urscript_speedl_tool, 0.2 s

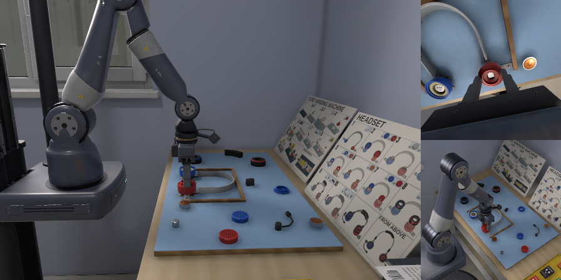R -68 349 860, -1 100 0, 5 0 -100, 46. Base. Camera 409, 0 25 97, 100 -1 0

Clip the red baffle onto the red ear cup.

speedl(in_tool([0.058, -0.001, -0.103, 0.00, 0.00, 0.00]), a=5)
rq_move(148)
set_base([0.000, 0.000, 0.00])
